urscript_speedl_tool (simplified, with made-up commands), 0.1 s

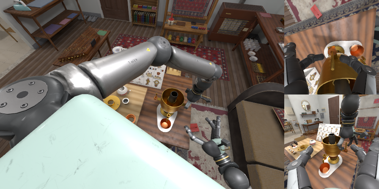R 279 562 172, -33 9 94, 94 -1 34, 103, tips 0 -61 145, 23 102 130, 0 60 147, -23 102 129. L 309 683 356, 0 100 0, -58 0 -81, 37, tips 0 29 129, 23 -94 136, 0 -26 131, -23 -94 136. Base. Head 35 58. Camera 871, 0 85 53, 100 0 0

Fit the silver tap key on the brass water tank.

right: speedl(in_tool([0.000, 0.000, 0.000, 0.00, 0.00, 0.00]), a=5)
right: rq_move(45)
right: set_thumb([0.000, 0.000, 0.000])
right: set_index([0.000, 0.000, 0.000])
right: set_middle([0.000, 0.000, 0.000])
right: set_ring([0.000, 0.000, 0.000])
left: speedl(in_tool([0.000, 0.005, -0.176, 0.00, 0.00, 0.00]), a=5)
left: rq_move(179)
left: set_thumb([0.000, 0.000, 0.000])
left: set_index([0.000, -0.018, -0.009])
left: set_middle([0.000, 0.000, 0.000])
left: set_ring([0.000, 0.000, 0.000])
set_base([0.000, 0.000, 0.00])
set_head([0.00, 0.00])
